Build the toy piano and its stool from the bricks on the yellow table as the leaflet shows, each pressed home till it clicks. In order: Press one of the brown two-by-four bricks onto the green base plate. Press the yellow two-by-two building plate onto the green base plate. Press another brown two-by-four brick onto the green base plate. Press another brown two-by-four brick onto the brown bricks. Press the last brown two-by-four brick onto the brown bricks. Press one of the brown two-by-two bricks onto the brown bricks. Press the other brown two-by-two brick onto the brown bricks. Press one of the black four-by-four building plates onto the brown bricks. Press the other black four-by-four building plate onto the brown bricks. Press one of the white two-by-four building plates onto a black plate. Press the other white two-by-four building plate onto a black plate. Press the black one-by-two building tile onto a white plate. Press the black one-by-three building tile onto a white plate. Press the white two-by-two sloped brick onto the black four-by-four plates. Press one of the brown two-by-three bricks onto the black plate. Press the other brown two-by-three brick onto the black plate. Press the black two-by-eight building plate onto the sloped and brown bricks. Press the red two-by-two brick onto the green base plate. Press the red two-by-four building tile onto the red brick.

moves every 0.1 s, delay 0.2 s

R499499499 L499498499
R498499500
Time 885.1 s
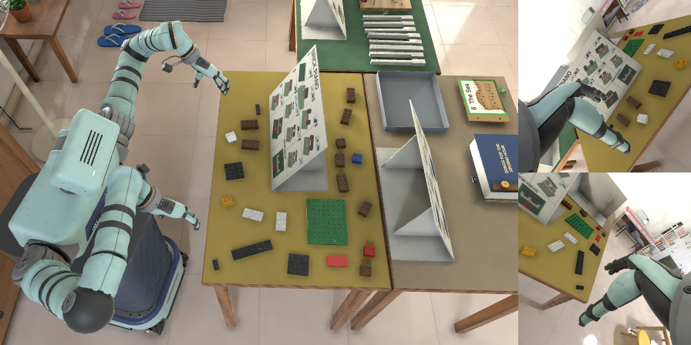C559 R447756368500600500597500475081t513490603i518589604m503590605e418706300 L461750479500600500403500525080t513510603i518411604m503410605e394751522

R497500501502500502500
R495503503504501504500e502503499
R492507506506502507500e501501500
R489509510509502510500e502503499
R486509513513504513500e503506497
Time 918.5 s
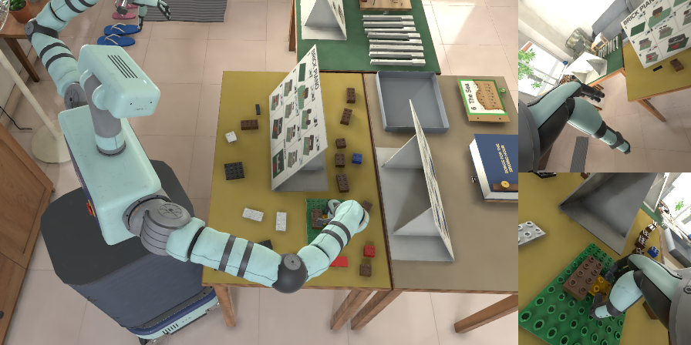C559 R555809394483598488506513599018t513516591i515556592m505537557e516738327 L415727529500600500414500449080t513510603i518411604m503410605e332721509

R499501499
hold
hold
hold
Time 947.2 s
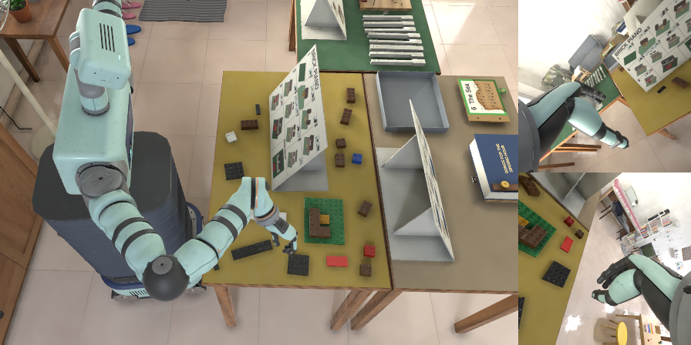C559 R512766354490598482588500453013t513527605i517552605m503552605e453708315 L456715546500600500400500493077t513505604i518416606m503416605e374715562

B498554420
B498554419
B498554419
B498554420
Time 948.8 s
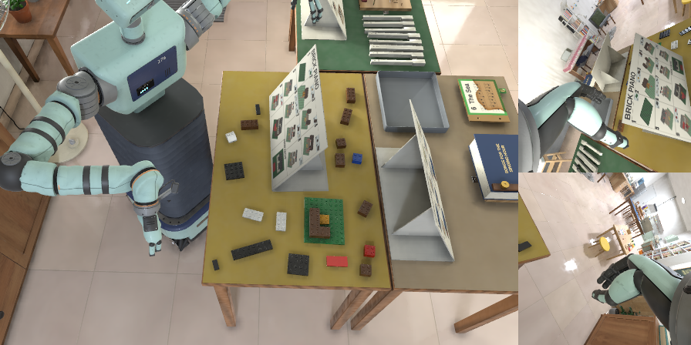C559 R428766356480598495523500403013t513527605i517552605m503552605e359708377 L535715525500600500428500570077t513505604i518416606m503416605e495715597

B499508489
B500503495
hold
hold
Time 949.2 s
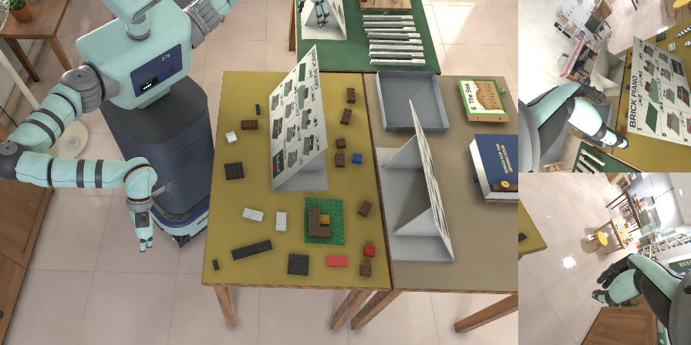C559 R424766358480598496518500402013t513527605i517552605m503552605e354708384 L539715522500600500432500573077t513505604i518416606m503416605e504715595

hold
hold
hold
L506502506
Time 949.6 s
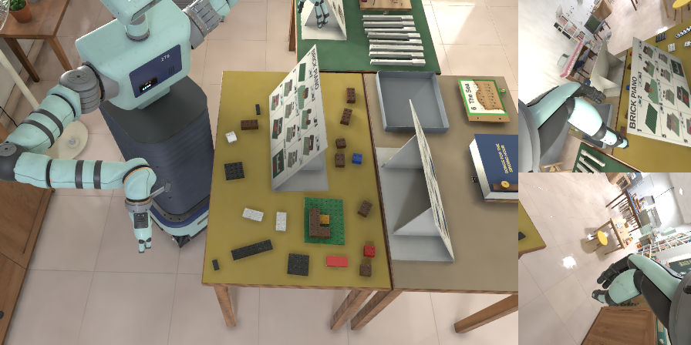C559 R423766358480598496518500402013t513527605i517552605m503552605e354708384 L539715521500600500432500573077t513505604i518416606m503416605e504715595

L513507511
L522515517500501500500
L530522522500502499500
L536530523501504499500
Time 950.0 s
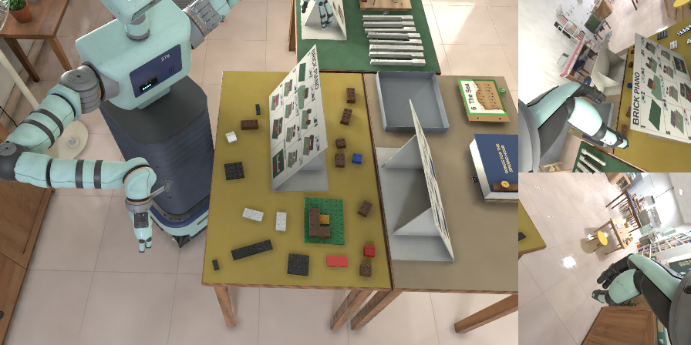C559 R423766358480598496518500402013t513527605i517552605m503552605e354708384 L544718525500600500432500574077t513505604i518416606m503416605e504716596

L539536521501506499500
L538541515501509498500
L536544509502512497500
L533547501502515496500
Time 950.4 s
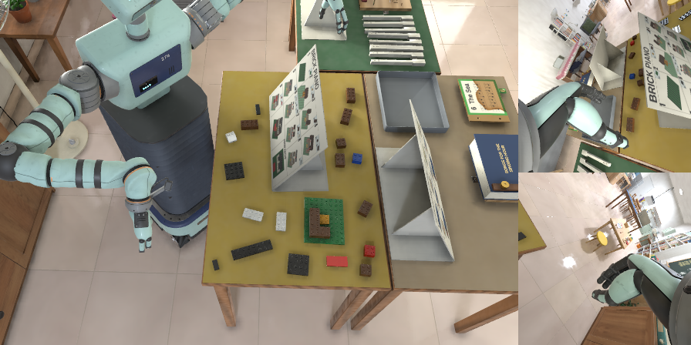C559 R423766358480598496518500402013t513527605i517552605m503552605e354708384 L560733534500600500438500579077t513505604i518416606m503416605e502724598

L529549492502517496500
L524549483501520495500
L519549476501522495500
L514547471501523494500
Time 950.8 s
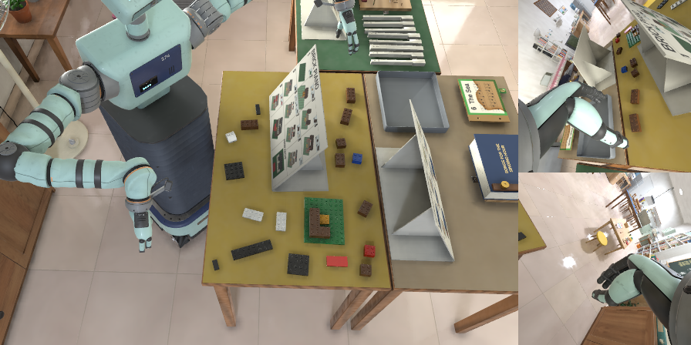C559 R423766358480598496518500402013t513527605i517552605m503552605e354708384 L575755533505600503459499591077t513505604i518416606m503416605e507728595

L510545467500524494500e522528471
L505544462500525494500
L502542458499524494500
L500536460499522495500
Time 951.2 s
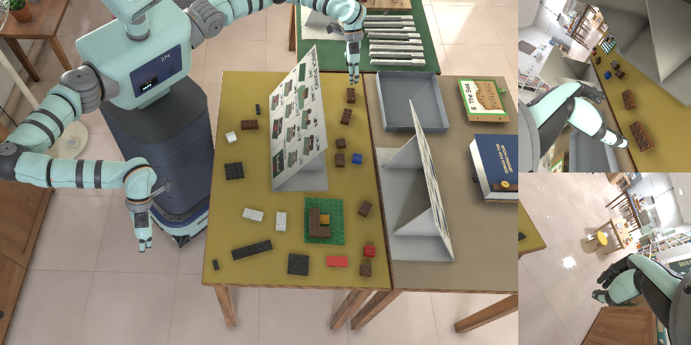C559 R423766358480598496518500402013t513527605i517552605m503552605e354708384 L582777520512599501495500600077t513505604i518416606m503416605e516735584

L497530463499520495500
L496522472499515496500
L497514482499510497500
L498508491
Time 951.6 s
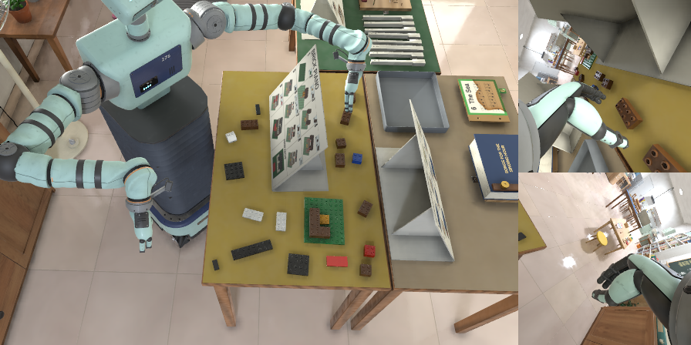C559 R424766358479598496518500402013t513527605i517552605m503552605e354708384 L582793502518598495527500596077t513505604i518416606m503416605e522751568

L498504498
L499501501500500500500
L499499501
hold
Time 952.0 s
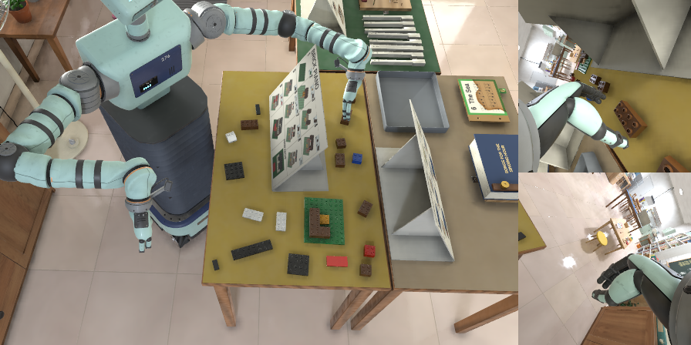C559 R423766358480598496518500402013t513527605i517552605m503552605e354708384 L582797499520598493533500594077t513505604i518416606m503416605e523755563

hold
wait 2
L498503501
L496508501499499500500
L497513501
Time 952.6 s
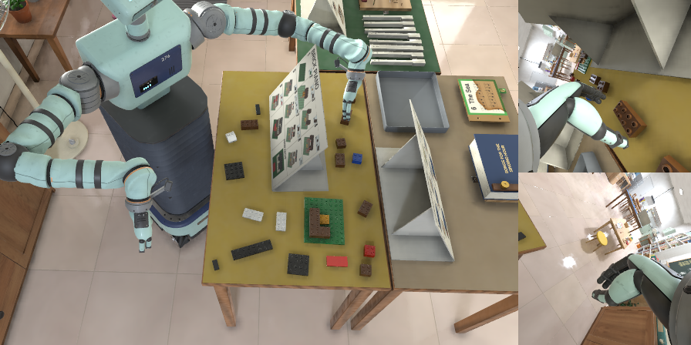C559 R423766358480598496518500402013t513527605i517552605m503552605e354708384 L582797499520598493533500594077t513505604i518416606m503416605e523755563

L498515501t500496500i500502500m500503500
L499513500t500494500i500504500m500505500
L499509500i500504500m500505500
L498506500i500504500
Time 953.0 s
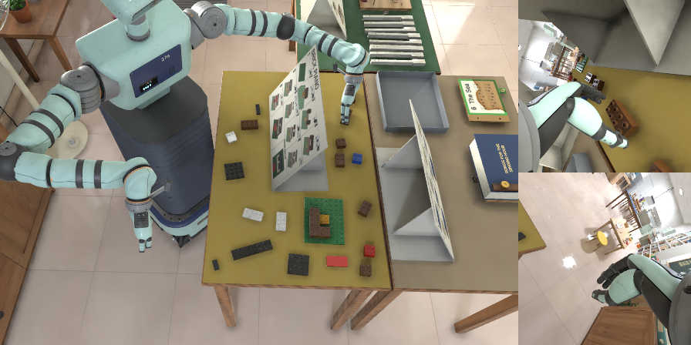C559 R423766358480598496518500402013t513527605i517552605m503552605e354708384 L581804499519598493532501595075t513504604i518417606m503416605e522758563

L498503501t500496500i500501500
L499500501t499500500i500501500m500501500
Lt500501500
hold
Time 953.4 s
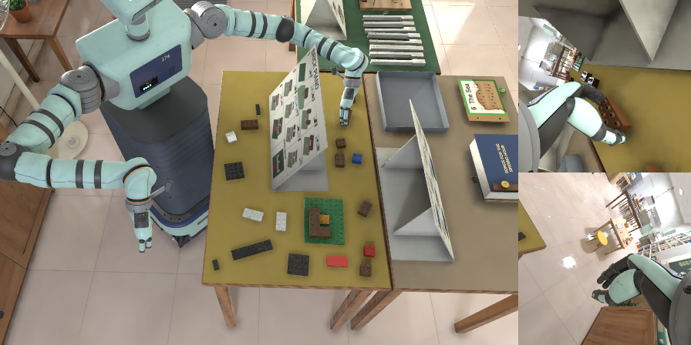C559 R423766358480598496518500402013t513527605i517552605m503552605e354708384 L581807499519598493532501595065t513499604i518421606m504421605e521760562

Lt500496500i500501500m500503500
Lt500494500i500503500m500505500
Li500503500m500505500
Lt500499500i500504500m499500500
Lt500496500i500501500m500501500
Lt500491500i500502500m500502500
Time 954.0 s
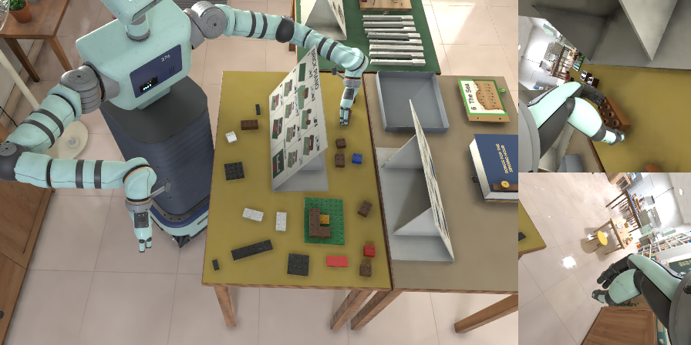C559 R423766358480598496518500402013t513527605i517552605m503552605e354708384 L581807499519598493532501595061t513497604i518423606m504424605e521760562

Lt500486500i500505501m500504500
hold
Li500507500m500506499
Li500508500
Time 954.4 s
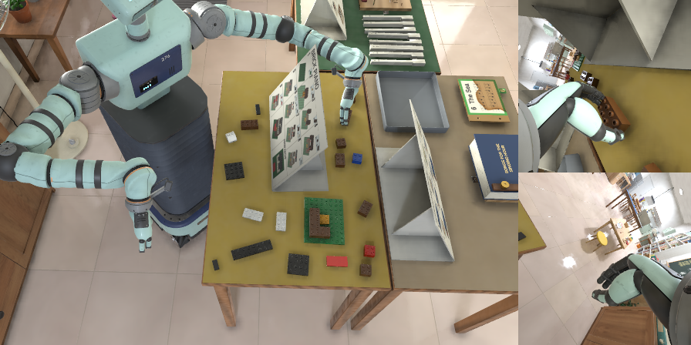C559 R423766358480598496518500402013t513527605i517552605m503552605e354708384 L581807499519598493532501595060t513495604i518423606m503423605e521760562

hold
hold
hold
hold
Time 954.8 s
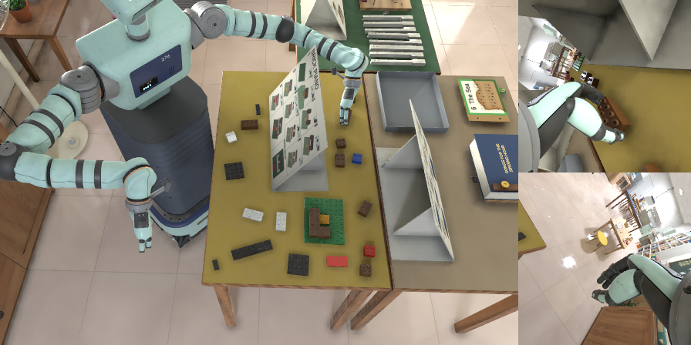C559 R423766358480598496518500402013t513527605i517552605m503552605e354708384 L581807499519598493532501595059t513495604i518424606m503424605e521760562

L499498500
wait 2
L499489500
L499478500
L498466500
L498455501
L499446501
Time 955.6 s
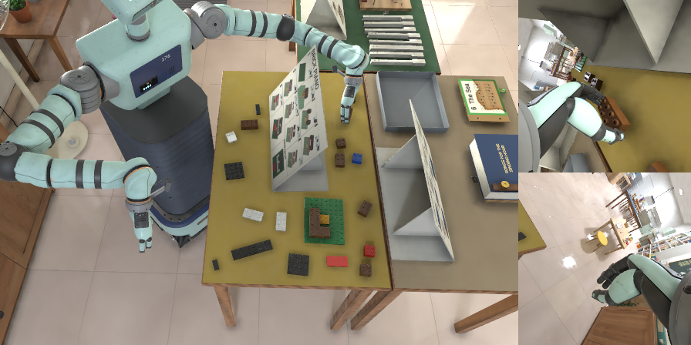C559 R423766358480598496518500402013t513527605i517552605m503552605e354708384 L581803499520598493532501595059t513495604i518424606m503424605e522758563

L499442500500500500500
L499441500
L499440500
L499445500
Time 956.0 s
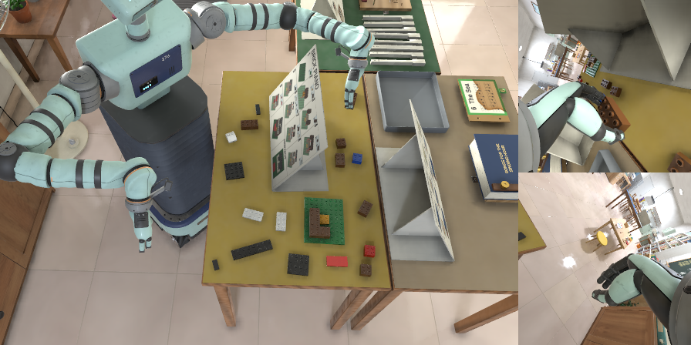C559 R423766358480598496518500402013t513527605i517552605m503552605e354708384 L581781499520598493532500595059t513495604i518424606m503424605e525747566

L499452501
L499463501
L499475501
L498486500
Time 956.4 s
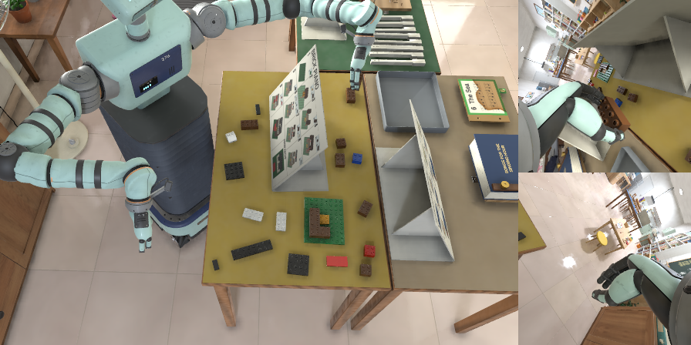C559 R423766358480598496518500402013t513527605i517552605m503552605e354708384 L581757499520598493532500595059t513495604i518424606m503424605e527735565

hold
hold
L499499501
B501499500
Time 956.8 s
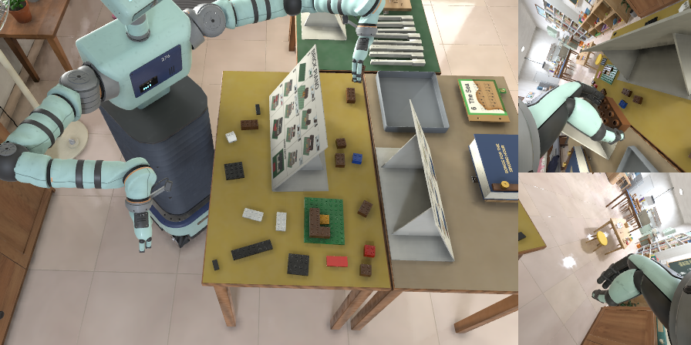C559 R423766358480598496518500402013t513527605i517552605m503552605e354708384 L581750499520598493532500595059t513495604i518424606m503424605e528731564

B505493504
B513482511
B521470518
B527462523
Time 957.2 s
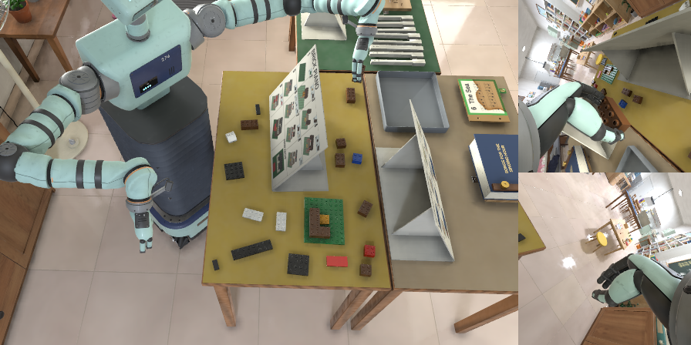C559 R425765357479598495519499402013t513527605i517552605m503552605e354708382 L581751499520598493531501595059t513495604i518424606m503424605e527731563

B531458526
B530458526
B526463523
B520472517
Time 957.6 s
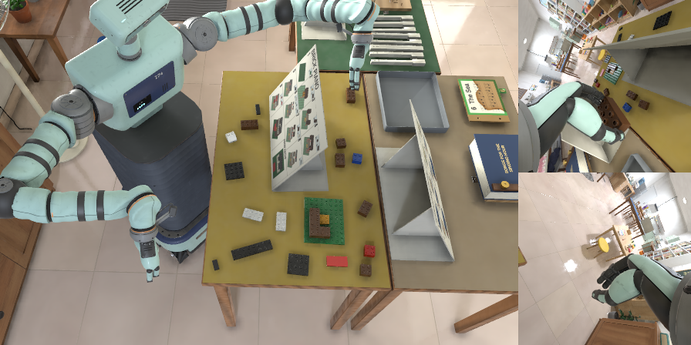C559 R432767336480598495526500403013t513527605i517552605m503552605e359708360 L577750489520598495524500597059t513495604i518424606m503424605e520731552

B512483510
hold
hold
hold
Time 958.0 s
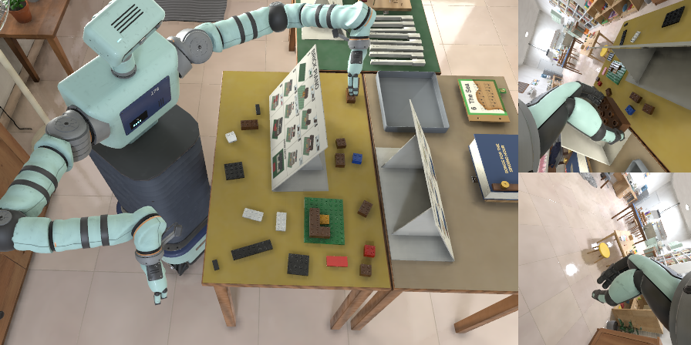C559 R437767325480598494530500405013t513527605i517552605m503552605e364708343 L575750485521598496520500598059t513495604i518424606m503424605e514731544

hold
hold
hold
hold
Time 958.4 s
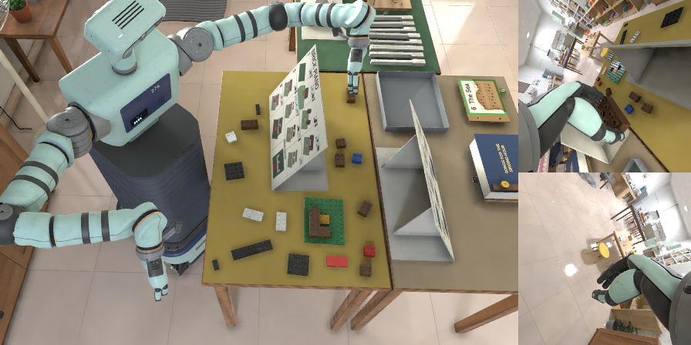C559 R437766326480598493530499405013t513527605i517552605m503552605e365708343 L576751487520598495520501598059t513495604i518424606m503424605e514731543

hold
L496493494500495500500
L493487483500490500500
L489481469500483500500
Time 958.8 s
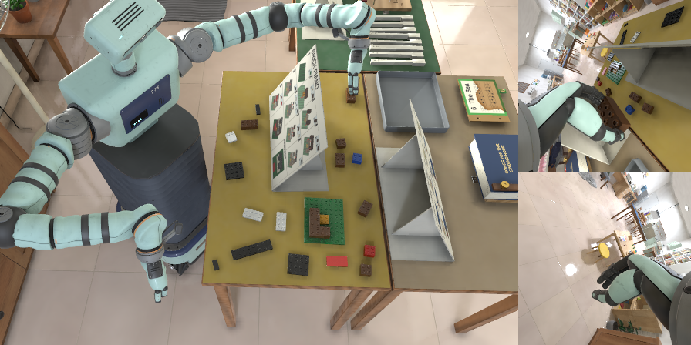C559 R437766326480598493530500405013t513527605i517552605m503552605e365708343 L575750486520598496519500598059t513495604i518424606m503424605e514731543

L485476458500476500500
L482473450500471499500
L480472445499468499500
L480473443499467500500
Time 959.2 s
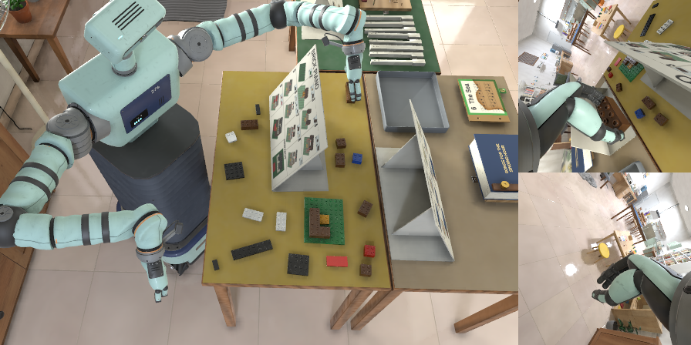C559 R437766326480598493530500405013t513527605i517552605m503552605e365708343 L571742471520598504488499599059t513495604i518424606m503424605e515727542

L480475442499466500500
L480477440499465499500
L479479440499465499500
L479487439500465499500i499507500m501505500
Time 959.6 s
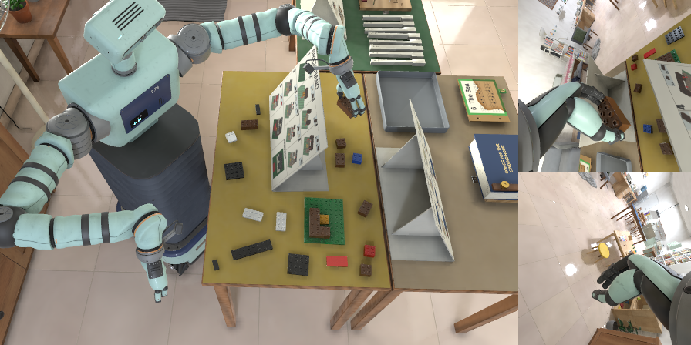C559 R437766326480598493530500405013t513527605i517552605m503552605e365708343 L563732445515598513440499580059t513495604i518424606m503424605e521720525

L479498440500465499500
L481512446500468498500
L484527455500473498500
L489545471500482499500
